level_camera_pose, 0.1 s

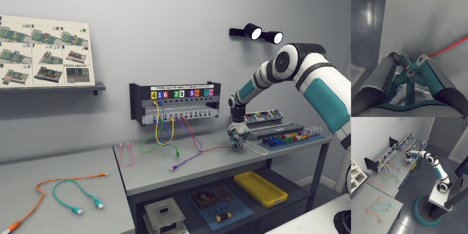R 347 419 899, 14 99 -2, 11 0 99, 7, tips 0 1 138, -14 4 115, 6 15 140, -7 16 141, 21 7 90. Base. Camera 1308, 0 27 96, 100 -2 0
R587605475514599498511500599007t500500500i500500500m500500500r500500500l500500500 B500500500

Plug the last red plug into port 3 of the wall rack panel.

R591596478506600499519500598000t500515484i495502493m497489494r502487494l499499503
